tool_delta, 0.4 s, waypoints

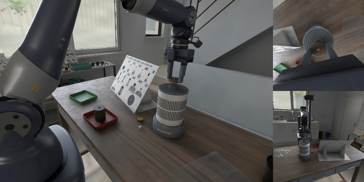R 167 175 550, 0 100 -1, 56 0 -83, 50. Base. Camera 438, 1 40 92, 100 -3 0

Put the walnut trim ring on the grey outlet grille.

R500500519500500501490 B500500500
